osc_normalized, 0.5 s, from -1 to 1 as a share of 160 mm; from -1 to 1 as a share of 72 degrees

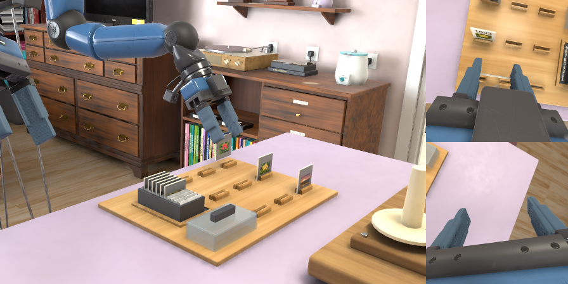R 585 -228 207, 59 1 -81, 44 -85 30, 94. L 553 258 96, 59 -2 -80, -7 -100 -3, 49. Camera 1096 -549 378, -56 78 -30, 81 59 4

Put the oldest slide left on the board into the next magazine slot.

[0.000, 0.000, 0.000, 0.000, 0.000, 0.000, -1.00, 0.174, -0.636, 0.152, 0.053, -0.002, -0.002, 0.03]
